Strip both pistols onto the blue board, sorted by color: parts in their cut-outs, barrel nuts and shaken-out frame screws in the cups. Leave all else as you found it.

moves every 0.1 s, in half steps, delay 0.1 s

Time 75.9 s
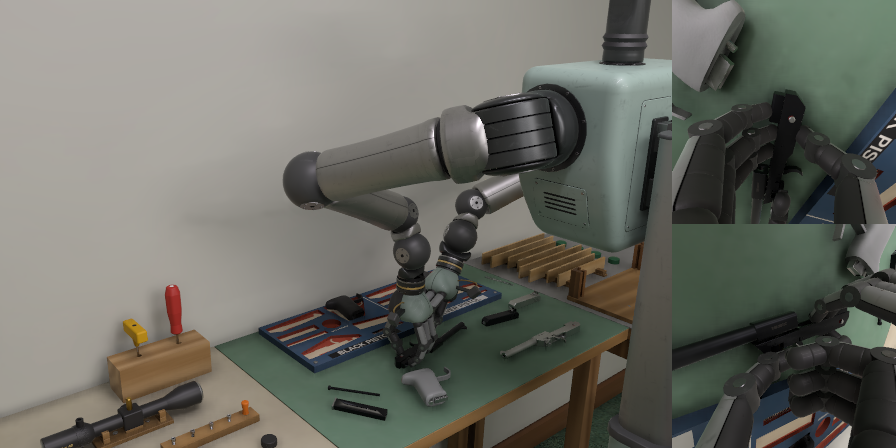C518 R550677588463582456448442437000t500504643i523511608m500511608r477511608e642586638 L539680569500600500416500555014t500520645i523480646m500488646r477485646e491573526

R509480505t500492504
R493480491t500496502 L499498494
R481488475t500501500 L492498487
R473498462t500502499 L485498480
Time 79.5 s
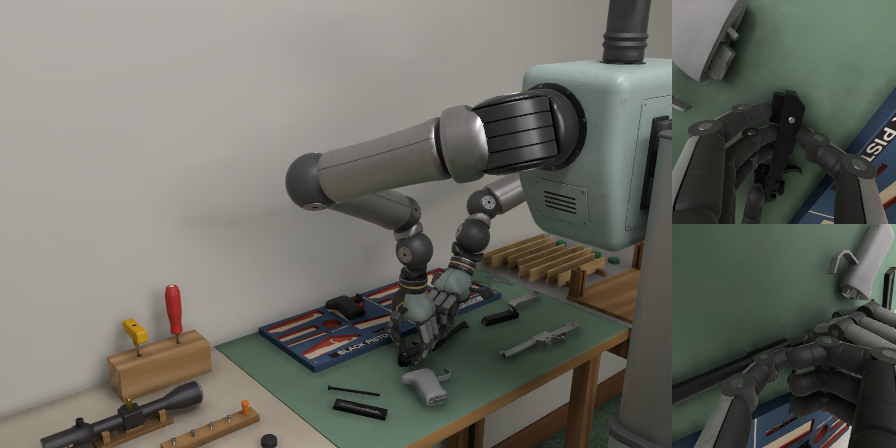C518 R556677582463582456448443437000t500499645i523511608m500511608r477511608e646586638 L540680570500600500416500555014t500520645i523480646m500488646r477485646e491574527

L496498503
R500508498 L494498503
Rt500496502 L494498503
Rt500495502 L496498503
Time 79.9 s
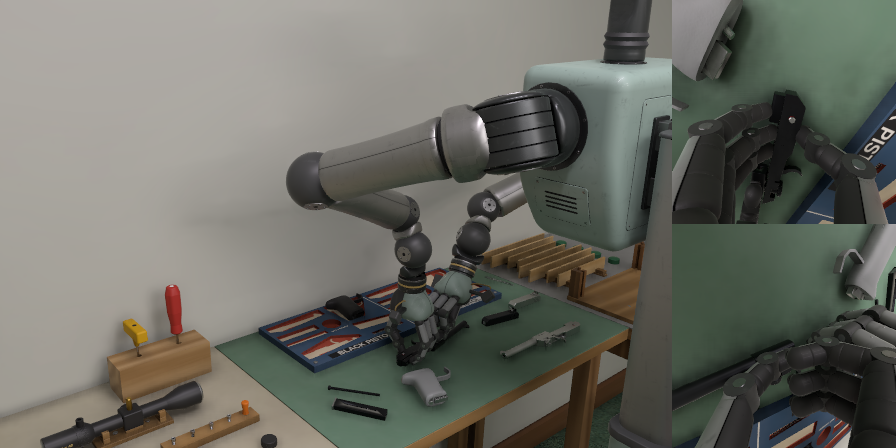C518 R556677583463582456448443437000t500504643i523511608m500511608r477511608e646587638 L539680571500600500416500555014t500520645i523480646m500488646r477485646e491574527

Rt500494503 L496498503
R501506496t500493503
R501504496 L496498503
R501502496t500492503
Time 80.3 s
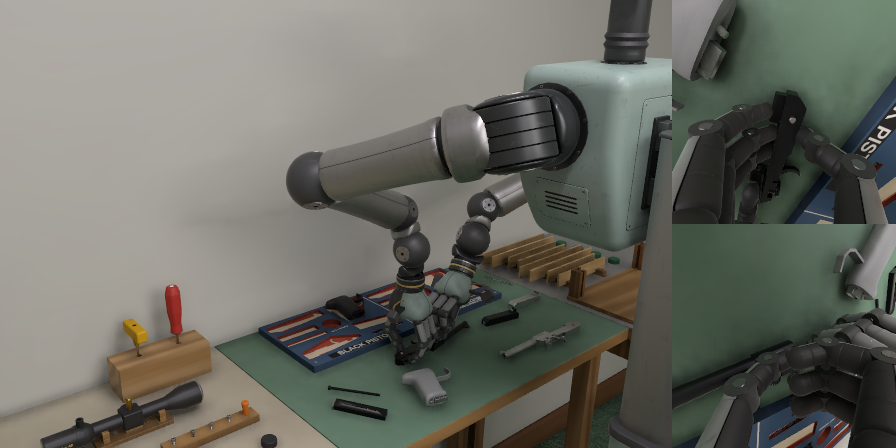C518 R556677583463582456448443437000t500503644i523511608m500511608r477511608e646587638 L539680571500600500417500555014t500519645i523481646m500488646r477484646e491574527

R502500498t500492503 L496498503
R502494498t500492503 L494498503
R504490501t500493503 L494498503
R506482513 L494498503
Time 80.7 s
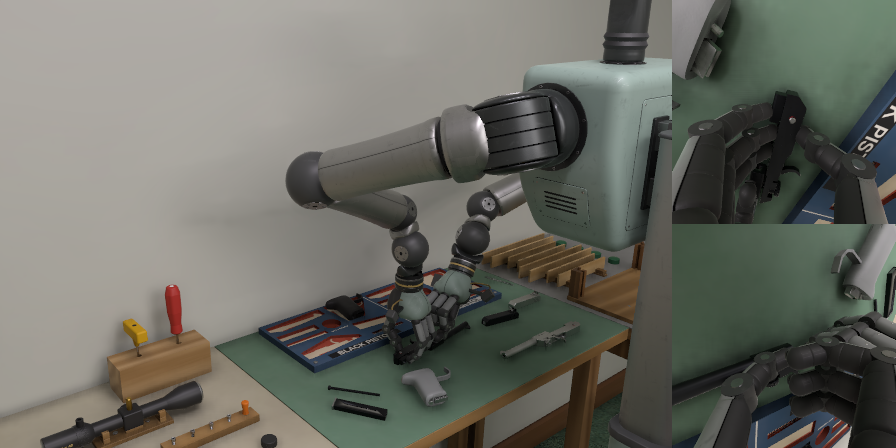C518 R556677583463582456448443437000t500499645i523511608m500511608r477511608e646586638 L538680572500600500417500556014t500519645i523481646m500488646r477484646e491573527

R511474526t500500501 L496498503
R510482519t500504499
Rt500505498
R500498498
